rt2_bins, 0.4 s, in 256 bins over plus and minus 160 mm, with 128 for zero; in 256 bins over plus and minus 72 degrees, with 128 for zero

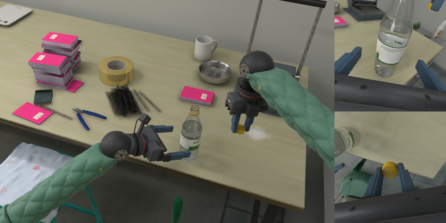R 898 -208 180, -1 0 -100, 52 -85 -1, 30. L 860 -31 91, 67 -70 -26, -72 -69 0, 110. Camera 101 -204 854, 74 21 -64, 32 -95 6

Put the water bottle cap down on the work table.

0 128 124 59 128 128 128 254 96 161 140 128 128 128 0
